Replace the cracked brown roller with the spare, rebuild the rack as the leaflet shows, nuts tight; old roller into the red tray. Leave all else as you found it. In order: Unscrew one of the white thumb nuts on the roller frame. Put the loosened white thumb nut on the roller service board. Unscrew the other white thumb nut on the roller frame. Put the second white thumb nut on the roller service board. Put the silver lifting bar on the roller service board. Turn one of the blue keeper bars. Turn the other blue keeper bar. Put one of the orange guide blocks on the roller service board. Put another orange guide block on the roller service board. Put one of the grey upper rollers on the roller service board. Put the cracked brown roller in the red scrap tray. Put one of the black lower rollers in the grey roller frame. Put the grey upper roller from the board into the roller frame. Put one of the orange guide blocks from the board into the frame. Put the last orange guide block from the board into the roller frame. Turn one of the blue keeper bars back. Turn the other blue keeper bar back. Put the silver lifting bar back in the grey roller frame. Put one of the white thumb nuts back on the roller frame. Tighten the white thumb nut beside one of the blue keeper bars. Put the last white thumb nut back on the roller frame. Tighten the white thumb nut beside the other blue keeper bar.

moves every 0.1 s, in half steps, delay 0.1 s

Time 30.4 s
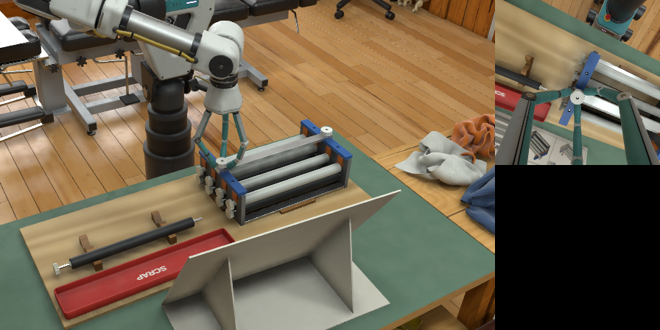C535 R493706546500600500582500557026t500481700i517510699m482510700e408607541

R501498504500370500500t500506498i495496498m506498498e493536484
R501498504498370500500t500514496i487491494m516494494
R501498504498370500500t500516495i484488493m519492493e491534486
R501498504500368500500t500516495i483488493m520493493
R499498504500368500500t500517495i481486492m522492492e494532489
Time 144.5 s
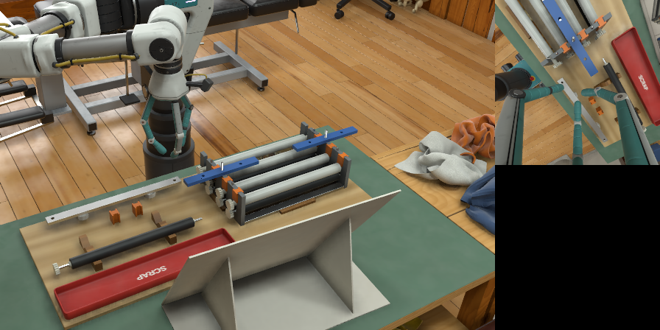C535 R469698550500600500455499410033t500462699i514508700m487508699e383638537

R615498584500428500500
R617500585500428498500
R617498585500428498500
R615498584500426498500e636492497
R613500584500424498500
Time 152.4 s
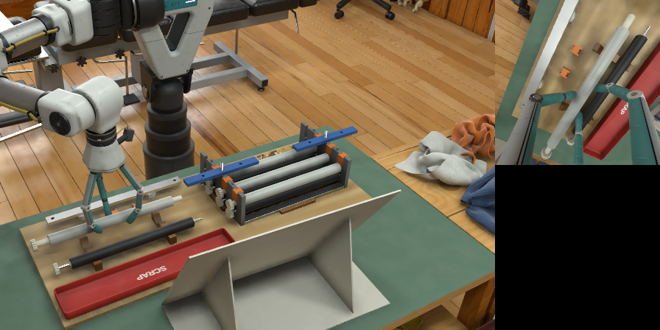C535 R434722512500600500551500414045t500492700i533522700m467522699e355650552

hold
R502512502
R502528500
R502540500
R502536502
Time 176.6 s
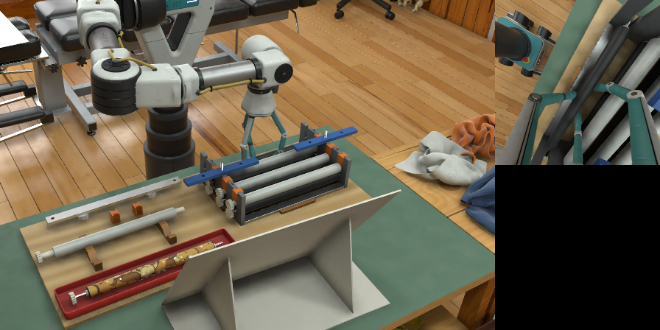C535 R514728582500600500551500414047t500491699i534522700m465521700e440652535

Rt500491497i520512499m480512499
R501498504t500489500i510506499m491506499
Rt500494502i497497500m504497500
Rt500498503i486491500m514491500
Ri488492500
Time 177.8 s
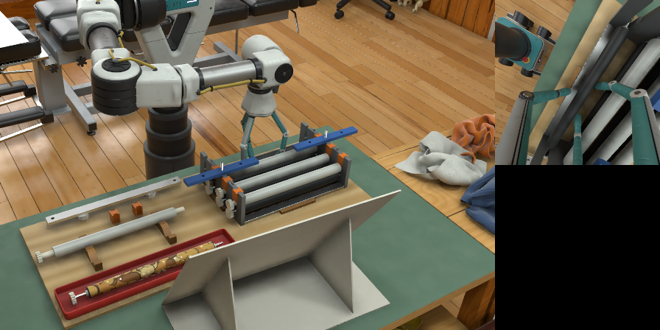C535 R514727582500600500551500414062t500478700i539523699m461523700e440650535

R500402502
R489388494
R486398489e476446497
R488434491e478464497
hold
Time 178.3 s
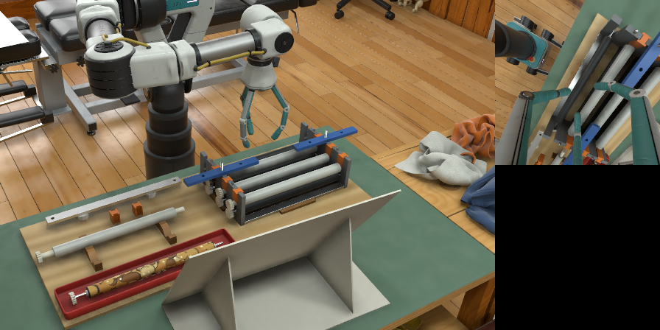C535 R513706581501600500551499414061t500478700i538523699m462522699e437639535

R500494502
hold
R496494499
R481484484
R466474468
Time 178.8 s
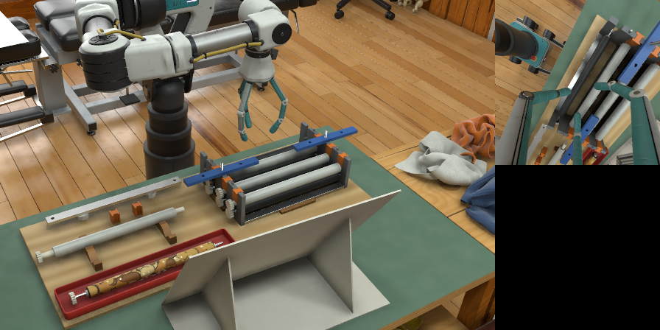C535 R512704580500600500551500414061t500478700i538523699m462522699e437638535

R454466457
R443468451
R428478437
R412490424
R402496413
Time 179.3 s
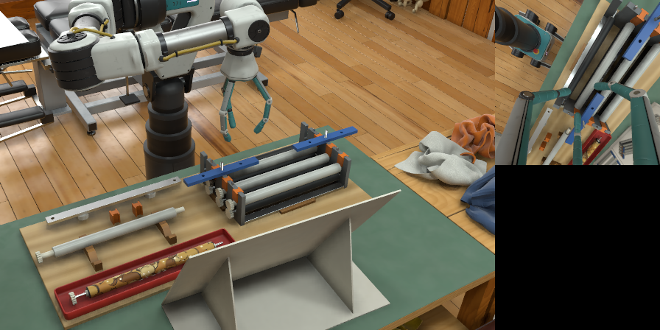C535 R498698567501600500551499414061t500478700i538523699m462522699e417638532

R399498411e366512506
R399498411500500502500e366508514
R399496411
R398498413
R399498411
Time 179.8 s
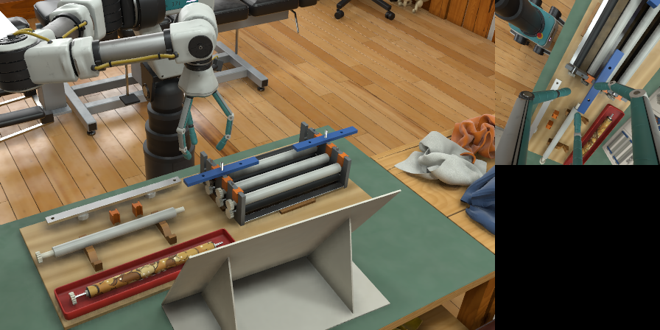C535 R476698547501600500551500414061t500478700i538523699m462522699e389640535

R399498411
R401496411
R401496411
R401500411e417506541
R401512411
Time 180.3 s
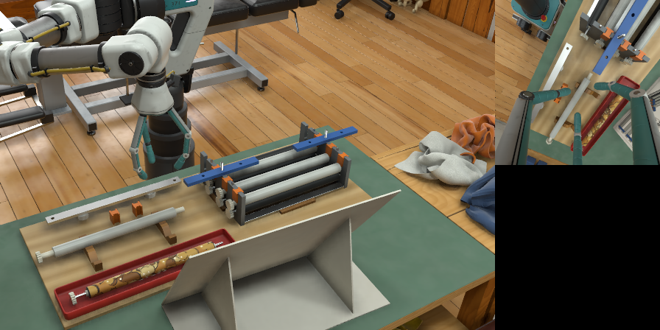C535 R453698527500600500551500414061t500478700i538523699m462522699e368643543

R407530419
R423562432
R443586451
R467592472
R486576489
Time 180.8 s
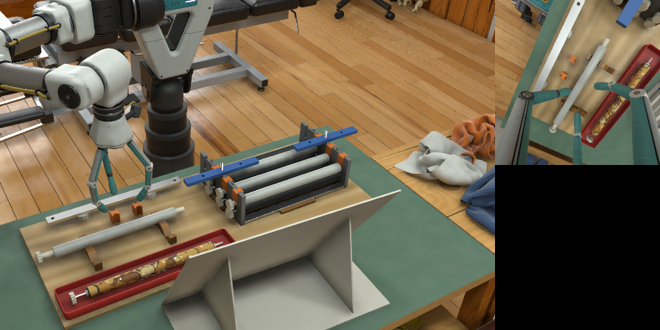C535 R438710513500600500551500414061t500478700i538523699m462522699e358647549

R496546499
hold
hold
hold
hold
hold
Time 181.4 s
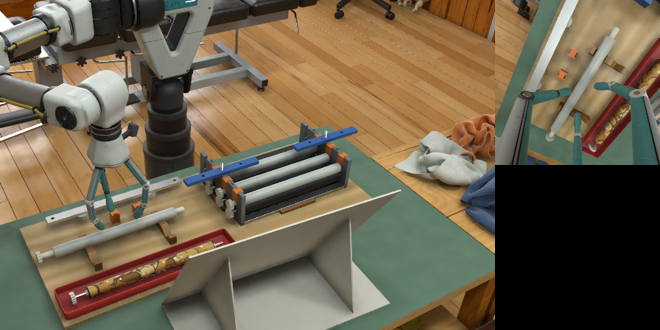C535 R437718512500600500551500414061t500478700i538523699m462522699e356649550

hold
R503496505
hold
hold
R502496502
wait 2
R503514503
R507534504
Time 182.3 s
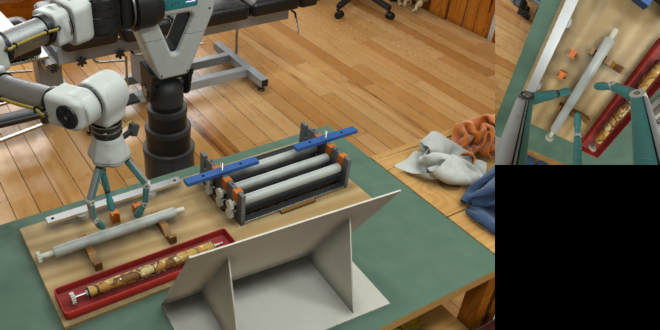C535 R437718513500600500551500414061t500478700i538523699m462522699e357649550

R507550504
R503552503
R499540504
R498528508
R499514506
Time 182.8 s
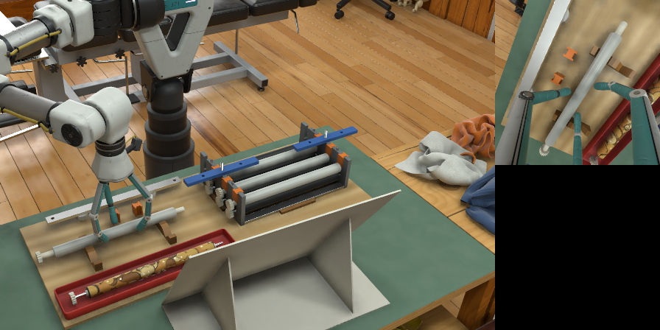C535 R438728513500600500551500414061t500478700i538523699m462522699e357652550

hold
hold
hold
hold
Rt500516499i493495500m507496500
Ri494496500m506496500
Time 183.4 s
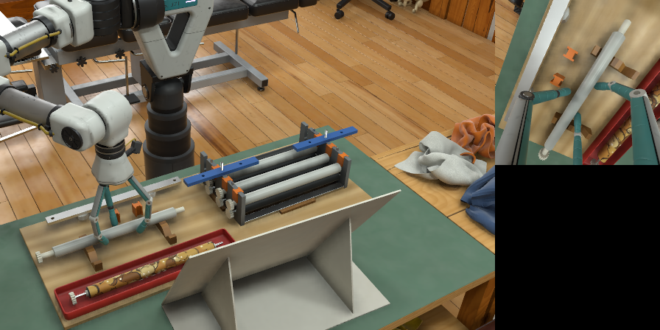C535 R438729513500600500551500414057t500482699i537522699m463522700e357653550

Rt500517498i494496500m506496500
Rt500516497i493494500m506494500
Rt500520495i491492500m508492499
Rt500523492i489489499m509489498
Rt500527489i488486498m510486497
Rt500527488i488483496m511483496
R502498500500502500500i488481495m512481495
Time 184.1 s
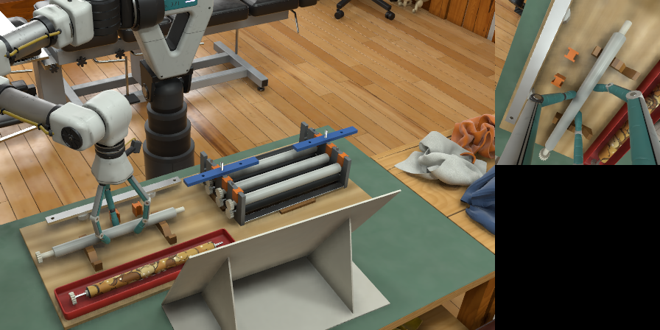C535 R438729514500600500551500414046t500491701i534522700m466522700e357653550

hold
hold
hold
R500478500e498488502
R498458500
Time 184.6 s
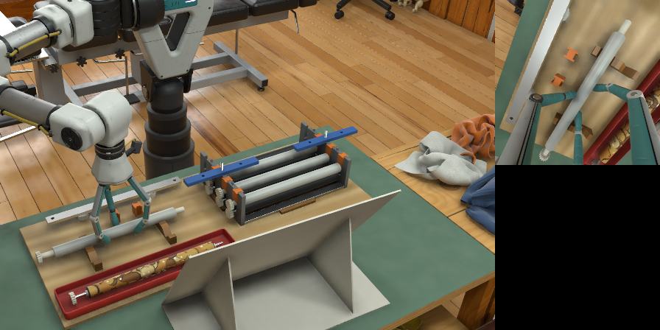C535 R438729513500600500551500414046t500491700i533522700m467522699e357652550

R493436496t500510496i499497500m501496500
R489424496t500516493i499494500m501494501
R489408496t500522490i498491499m502491500
R496392501t500525488i496486498m504486499
R506382510t500527488i495481497m506481498
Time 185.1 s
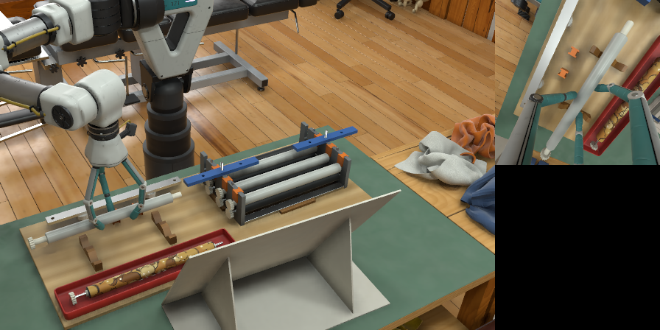C535 R436712512500600500551500414047t500494699i534525700m465525700e356648551

R519384518t500526488i493476496m507476496
R544408540
R570436562e543476472
R591466583
R601484589
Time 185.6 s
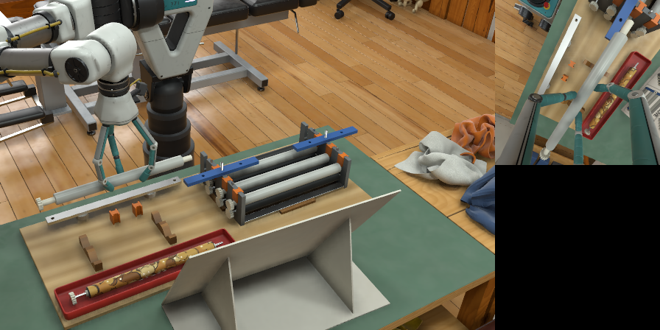C535 R444695519500600500551500414046t500493699i534523699m466523700e361644547

R603494594
R604496594
R604498596e583486465
R604498594
R603498594
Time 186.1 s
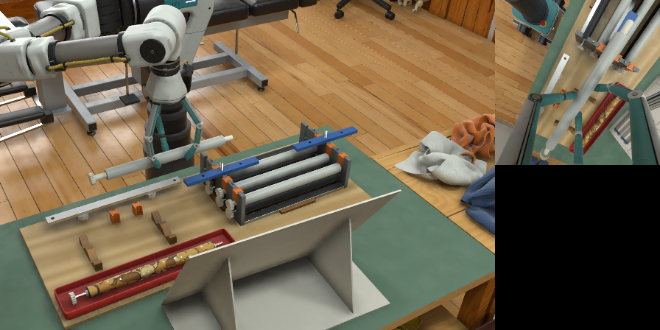C535 R468695540499600500551500414046t500493699i534523699m466523700e382639537

R603496594
R603496594
R603496594
R603496594e621486491
R603496594e623482500
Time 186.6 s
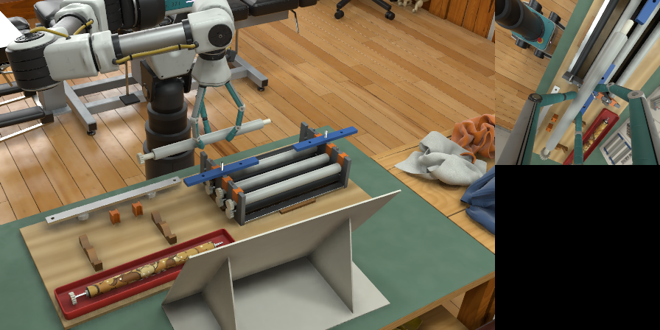C535 R491695560499600500551500414046t500493699i534523699m466523700e409637532

R596496586
R587498580
R577500572
R572504567
R563524559
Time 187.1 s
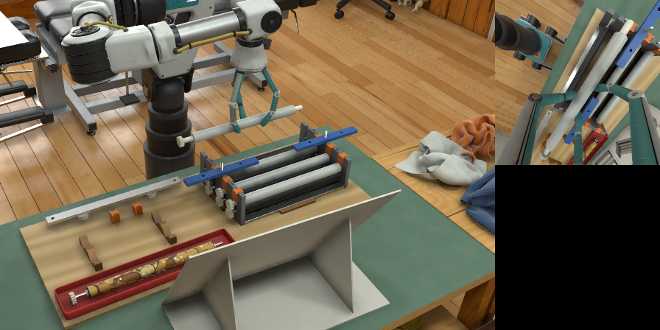C535 R510695577499600500551500414046t500492699i534523699m466523700e433634535

R555546551
R534562534
R517562518
R505544507
hold
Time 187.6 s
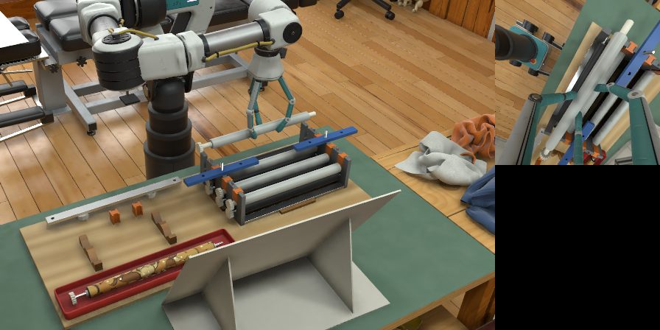C535 R517706583499600500551501414046t500492699i534522699m466523700e442639536

R500504502
R500498502
hold
hold
hold
R499516506500498500500
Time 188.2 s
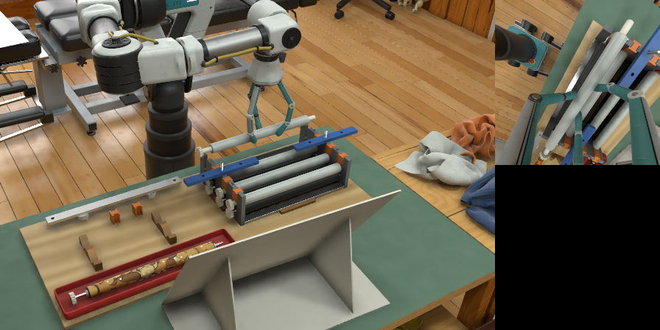C535 R517707583500600500551500414046t500492699i534522699m466523700e442640536

R498536508
R496554507e498524498
R499558504498498500500
R499554504
R502548502
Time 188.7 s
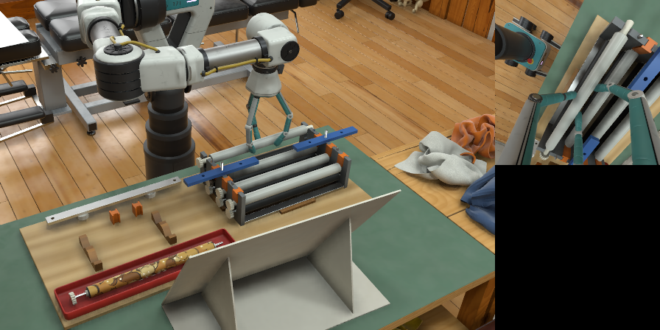C535 R516717584500600500552500414046t500492699i534523699m466522700e442644536

R502530502
hold
hold
hold
Rt500485500i505503500m495503500
Rt500488498i508505500m492505500
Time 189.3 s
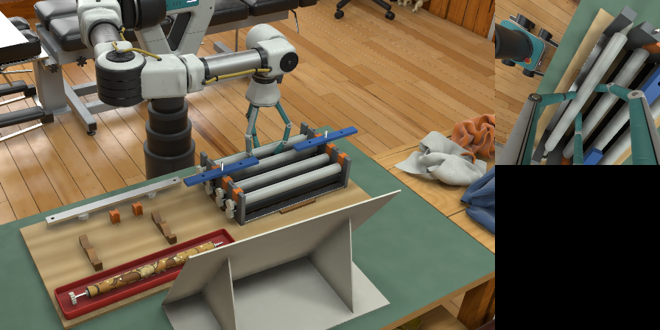C535 R516722584500600500552500415047t500492699i534522699m466522700e443647536

Rt500490497i512507500m488507500
Rt500491500i511507500m490506500
Rt500496502i501500500m499500500
Rt500498503i496496500m504496500
Rt500502502i494494500m505495500
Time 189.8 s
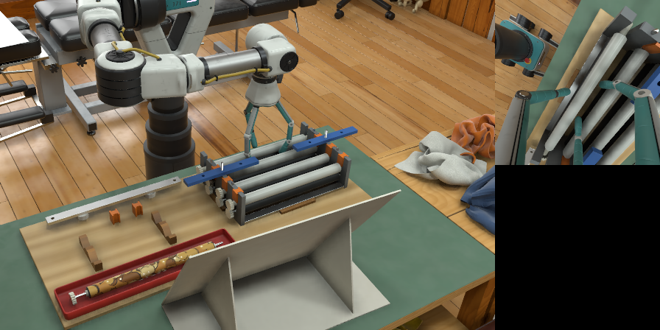C535 R517722584500600500552500415076t500476698i546530700m454529700e442647536

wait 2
Ri499498500
Ri498497500
Ri498496500
Ri497495500
hold
Ri497496499
R499488504
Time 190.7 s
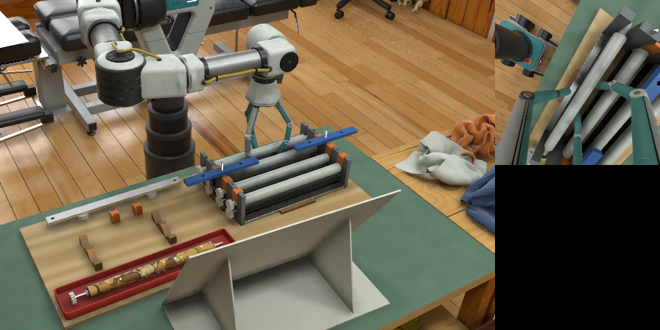C535 R517722584500600500552500415064t500478700i540523700m459524700e442647536

R499466504
R499438504i499497499
R499412504i500498500
R487402493500504500500i502502501
R463406474500512502500i502503501
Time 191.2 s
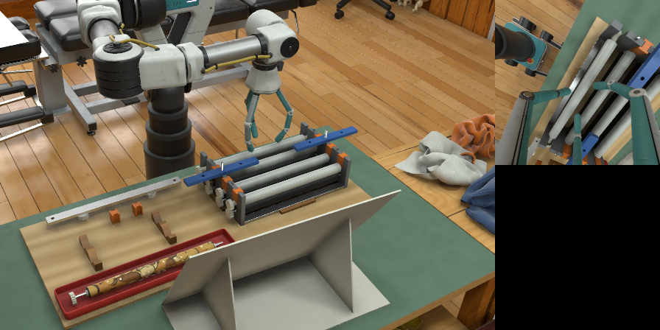C535 R516709584500600500552500414063t500478700i539521699m459524700e442641536

R432428453500530502500
R409456437500556500500
R397478429500572500500e365494481
R391492425500576500500e357496490
R389496425500570502500
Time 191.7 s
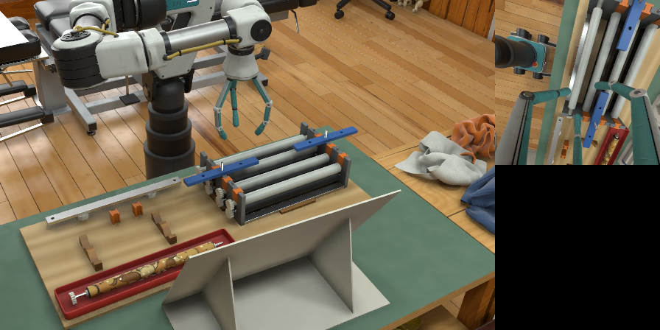C535 R500699572501600500521500402064t500478700i540523700m459524700e424636533

R391498425500568502500
R392498423500566502500
R392498423500568502500
R390496423500566502500
R389496425500566502500
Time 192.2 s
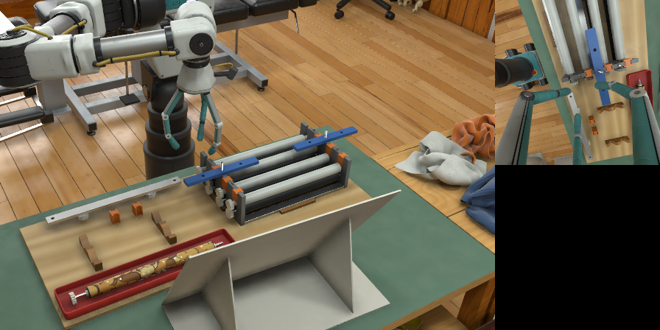C535 R473699553500600500465500406064t500478700i540523700m459524700e388638536

R389498425500568502500e373510546
R389500425500570500500
R395508426498572500500
R404524432498570502500
R420552444500556502500
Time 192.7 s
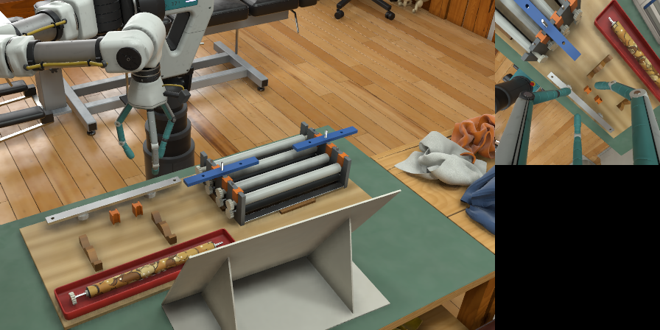C535 R450701536501600500423501436064t500478700i540523700m459524700e363642546

R439584458500534502500
R461598473
R480592489
R494566499
R500534502
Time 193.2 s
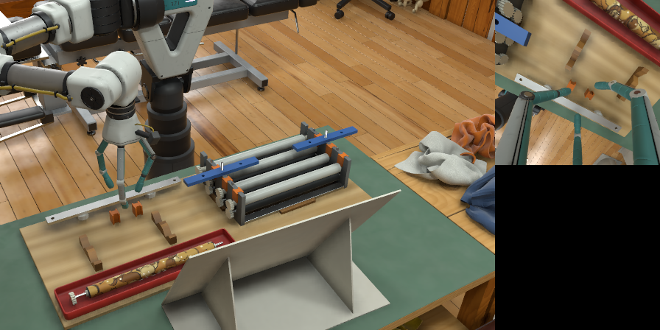C535 R441719530500600500414500449064t500478700i540523700m459524700e355648551

hold
hold
hold
Rt500484500i482490501m519489500
Ri483491501m518490501
Ri483490500m517490500
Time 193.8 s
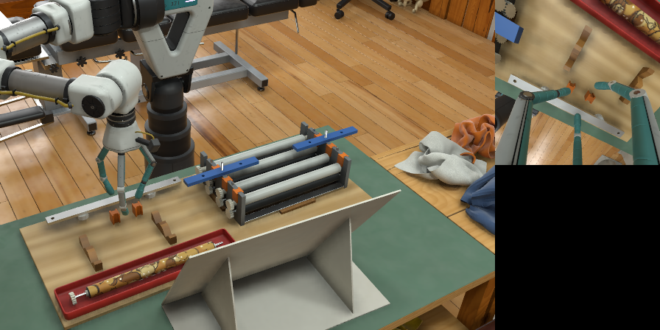C535 R441721530500600500414500449061t500474700i537521700m463522700e355648551

Ri483490499m517490499
Ri483490498m517490498
Ri484491498m516490498
hold
hold
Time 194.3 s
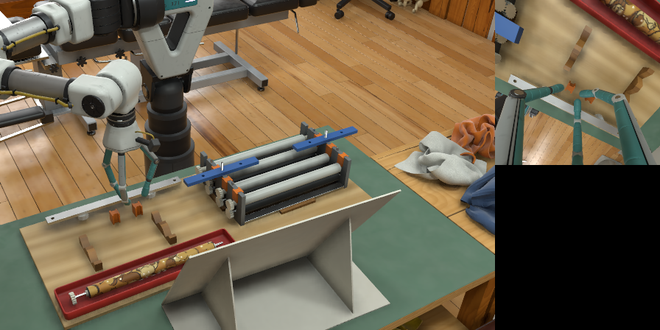C535 R441721530500600500414500449021t500462700i506503699m494503699e355648551

Rm503499499
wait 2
R503514505500498500500
R505528507
R505542507e500504500
R503542505
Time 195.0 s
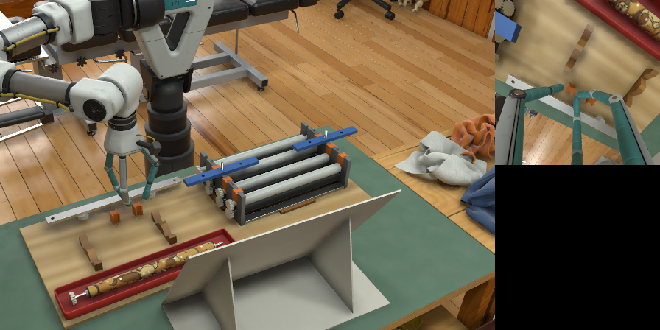C535 R442725531500600500415500448020t500462700i505502699m495502699e355649551

R505532505
R505522505
R505510505
hold
hold
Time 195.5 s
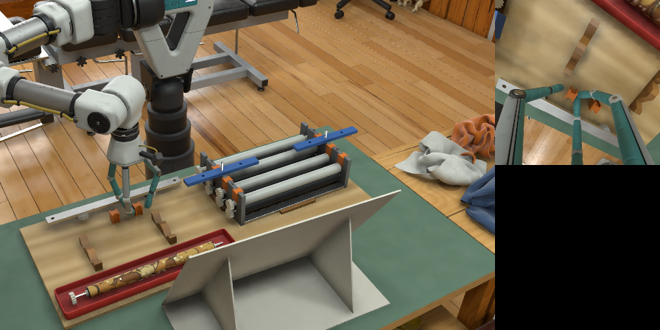C535 R442730531500600500415500448020t500462700i505502699m495502699e356650550

hold
Rt500518500
hold
hold
Rt500509499
Rt500512497m504497498
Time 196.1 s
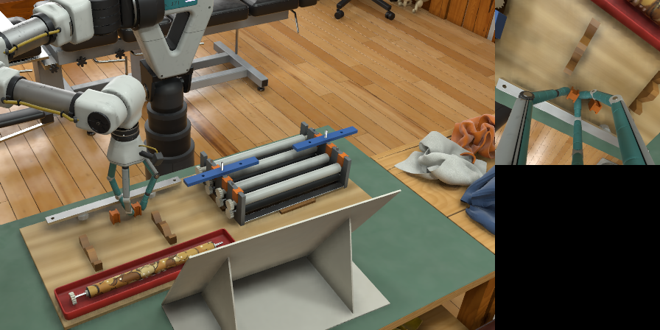C535 R442730531500600500415500448011t500476701i505504699m495504699e356650550

Rt500514496i497497498m506495497
Rt500515495i494493496m507492495
Rt500516495i492490495m509488494
Ri490486493m510485493
Rt500516495i488483492m511482493
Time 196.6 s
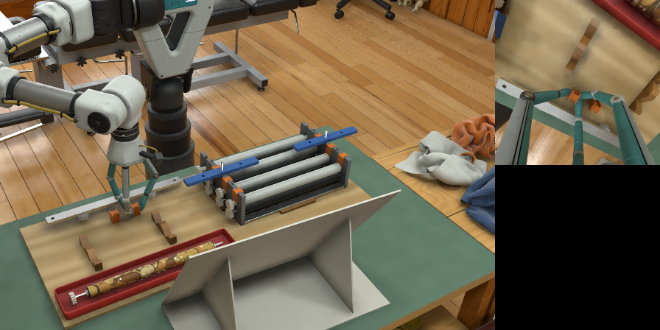C535 R442730531500600500415500448010t500479700i505505698m496505698e356650550

hold
hold
R502476502
R501450504
R501422504
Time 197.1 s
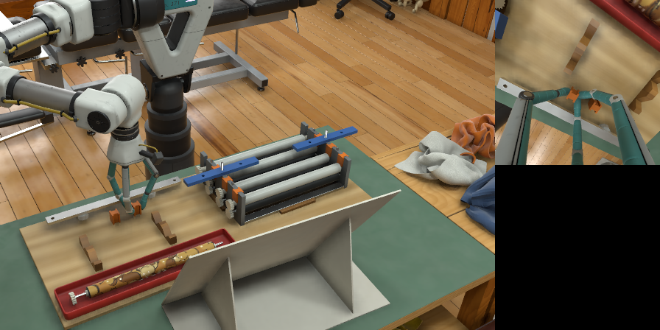C535 R442728531500600500415500448009t500477700i505502698m496502698e356650550

R503406505
R509388506
R520380512
R546392532e540466474
R575416553e564464461
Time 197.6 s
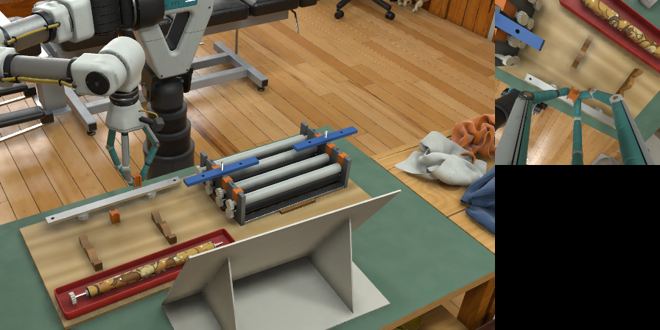C535 R445705533500600500415500448009t500477700i505502698m496502698e359644549

R600450569e591468450
R613474575e601476448
R616492578e613482451
R616498580e614484457
R618500581
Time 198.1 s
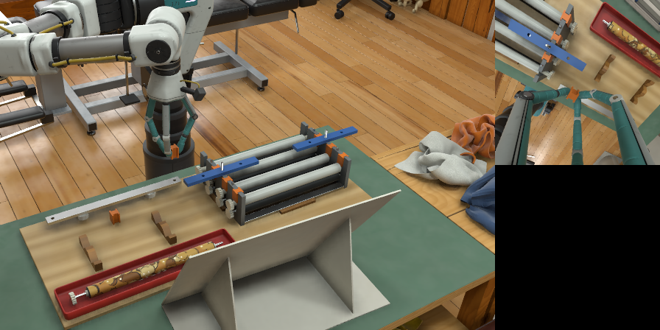C535 R468699548499600500415499448009t500477700i505502698m496502698e382637537

R618498581
R616498580
R616498578
R616498580e634482496
R618498581
